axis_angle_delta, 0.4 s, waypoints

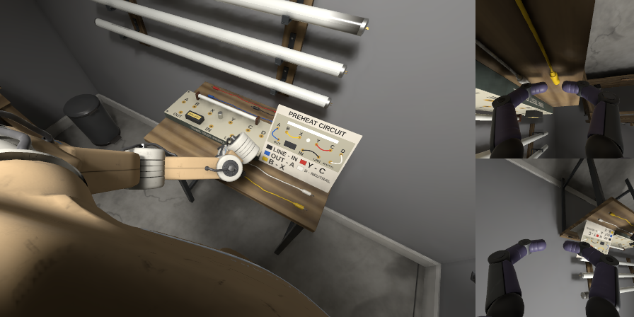R 344 -349 988, 58 27 -77, -42 91 0, 25, tips 0 -21 130, 0 20 130. L 398 322 778, 11 55 -83, -98 20 1, 21, tips 0 19 130, 0 -19 130. Base. Head 31 56. Camera 77 34 1421, 48 29 -83, 51 -86 0

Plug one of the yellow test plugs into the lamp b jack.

right position: 0.0 0.0 0.0; gripper: 2.5; thumb: 0.0 0.0 0.1; index: 0.0 0.1 0.0
left position: 0.1 0.1 -1.8; rotation: 0.01 -0.98 -0.21 0.4; thumb: 0.0 0.0 0.0; index: 0.0 0.0 0.1
base: 0.0 0.0 0.0
